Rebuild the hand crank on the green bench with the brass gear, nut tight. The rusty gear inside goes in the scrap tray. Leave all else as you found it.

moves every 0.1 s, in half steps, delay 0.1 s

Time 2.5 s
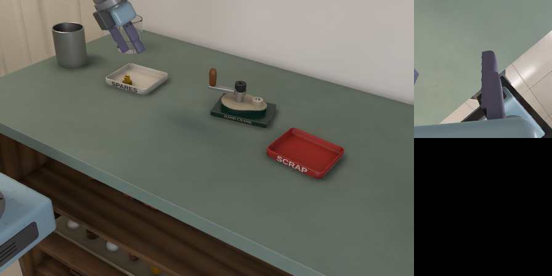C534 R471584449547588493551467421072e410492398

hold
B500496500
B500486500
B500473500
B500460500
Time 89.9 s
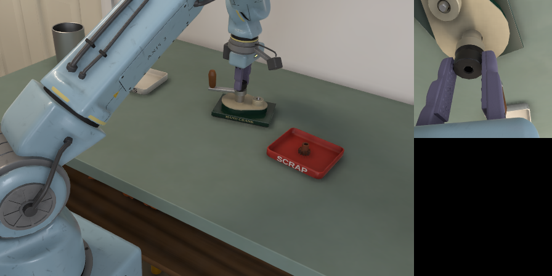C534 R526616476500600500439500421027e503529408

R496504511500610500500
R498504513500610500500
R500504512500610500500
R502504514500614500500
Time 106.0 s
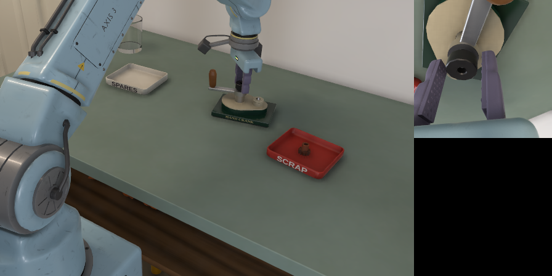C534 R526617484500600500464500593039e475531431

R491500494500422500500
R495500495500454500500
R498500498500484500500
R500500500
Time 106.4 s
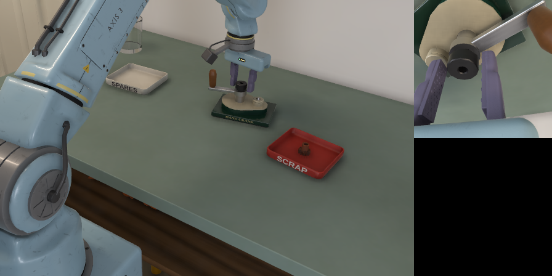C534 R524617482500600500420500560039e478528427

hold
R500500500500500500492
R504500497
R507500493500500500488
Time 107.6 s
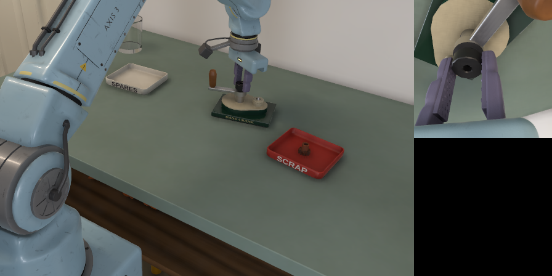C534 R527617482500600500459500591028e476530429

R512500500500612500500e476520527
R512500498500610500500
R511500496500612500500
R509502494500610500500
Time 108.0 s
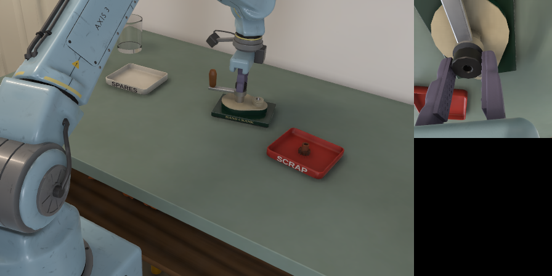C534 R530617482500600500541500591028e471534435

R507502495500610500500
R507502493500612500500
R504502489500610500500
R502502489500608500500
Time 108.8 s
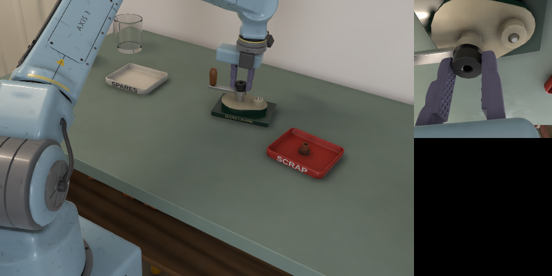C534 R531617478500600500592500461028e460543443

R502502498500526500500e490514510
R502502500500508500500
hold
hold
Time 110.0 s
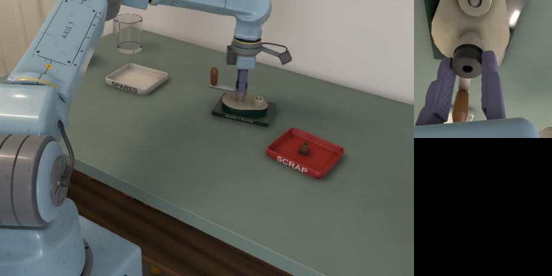C534 R528617477500600500497500400028e451555450

R498500500500528500500
R500500500500510500500
hold
hold
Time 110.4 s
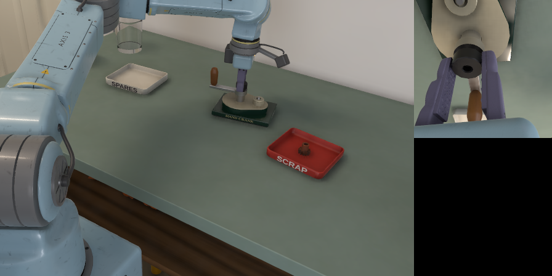C534 R527617477500600500479500402028e448563453

R502500498500500500511
Re501512504
R500500500
hold
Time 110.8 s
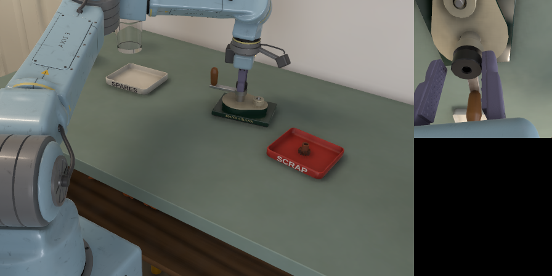C534 R527617476500600500479500402039e448563453

hold
R499500496e496510503
R499500492500494500500e494512503
R503500493500470500500
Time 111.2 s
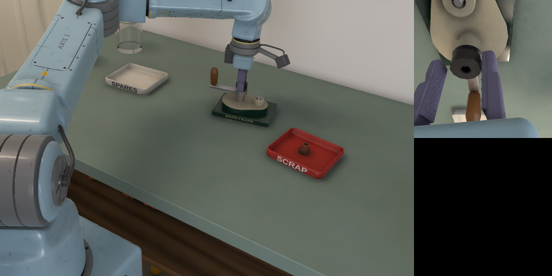C534 R527617476500600500479500402039e448565454

R509500496500440500500
R514500501500416500500
R515500503500404500500
R515500505500400500500
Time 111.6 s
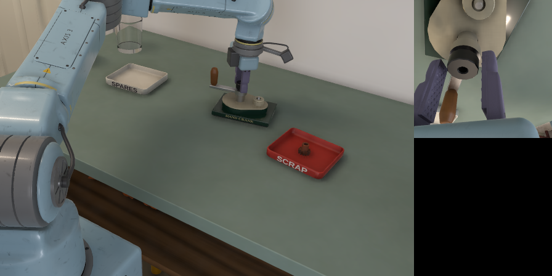C534 R529617476500600500529500404039e450560452

R514498510500400500500
R512498512500400500500
R508500513500402500500
R504500513500400500500
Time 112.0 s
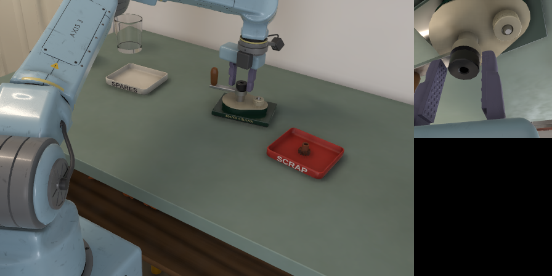C534 R532617478500600500587500451039e456552448

R503500516500402500500
R500500514500412500500
R500500510500428500500
R499500506500458500500
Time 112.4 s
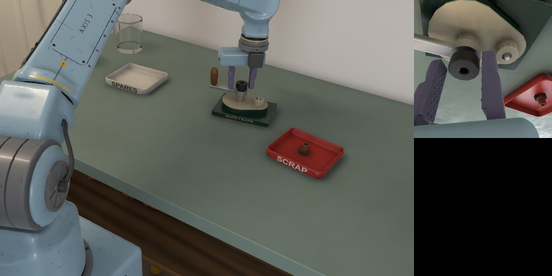C534 R532617481500600500598500519039e461545444

hold
hold
hold
R496500499498500500492
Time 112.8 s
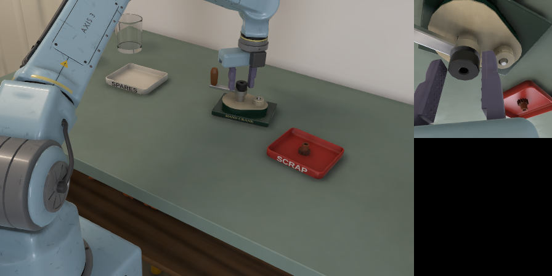C534 R532617481500600500595500531039e463544443

R491498497498500500461
hold
hold
hold
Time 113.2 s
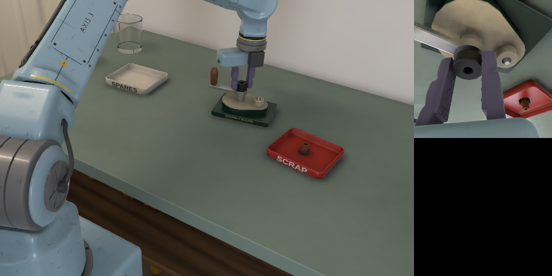C534 R531617481500600499595500531028e462544443

hold
R500500500
R500502500500504502500
R500504498500516502500
R501506496500528500500
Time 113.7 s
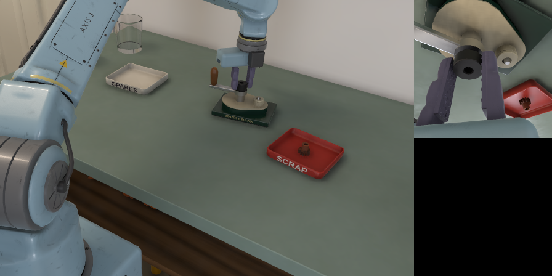C534 R531617481500600500596500529027e462544443

R501506496500536500500
R501506496500536500500
R500506498500522500500
hold
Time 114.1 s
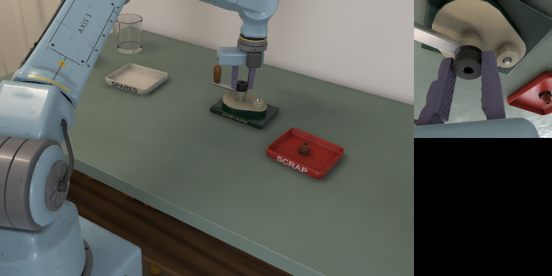C534 R532617480500600500600500507027e461545444

hold
R498504500500504500510
R500498500
R502484500
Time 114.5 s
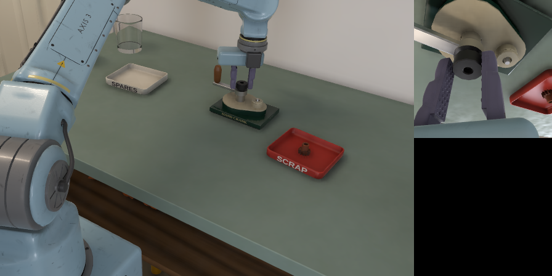C534 R532617480500600500600500506035e461545444

R504464499
R502434498502498500500
R497414494506494497535
R489418484511486492500
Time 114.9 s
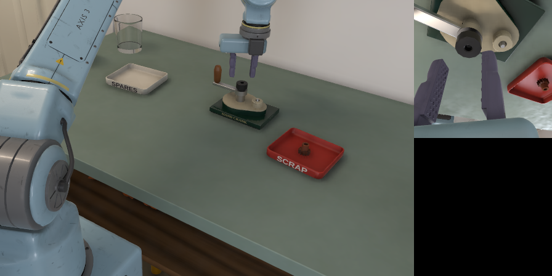C534 R532606480500600501600499506039e461541442

R481436475516480487500
R479456471518476485500
R480470469516476485500
R483482475512480488500
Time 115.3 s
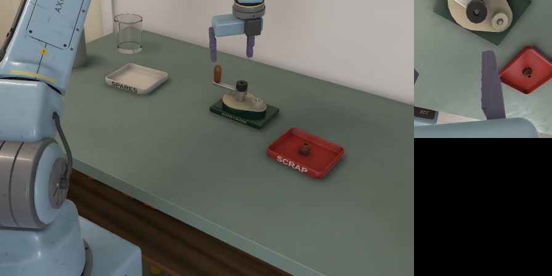C534 R528594474509599513597488521072e453527433

R489490484508486490500e476472478
R495496493505494495500e486488490
hold
R500500500500500500500
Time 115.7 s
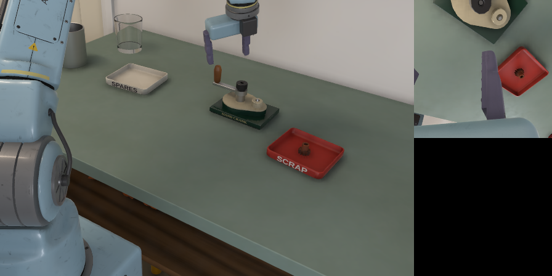C534 R526592471514597520594481528072e447520428

R500500500
hold
hold
hold
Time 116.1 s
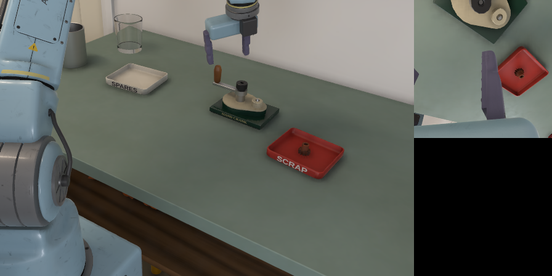C534 R526592471514597520594481528072e447520428

hold
hold
hold
hold
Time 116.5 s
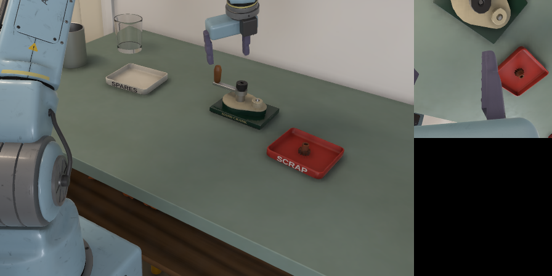C534 R526592471514597520594481528072e447520428

done
